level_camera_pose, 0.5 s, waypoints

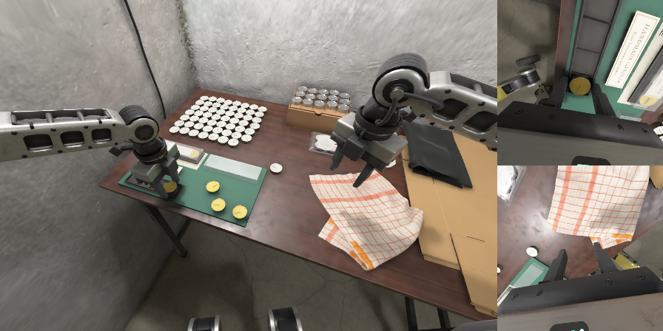R 217 348 283, 0 100 0, 61 0 -80, 50. L -219 458 326, 0 100 0, 34 0 94, 46. Base. Head -6 49. Camera 1238, 0 75 66, 100 0 0
R554587321500600500561500420050 L445614332500600500534500594046 B500500500 E500500

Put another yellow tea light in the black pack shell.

L461607332500600500534500594052
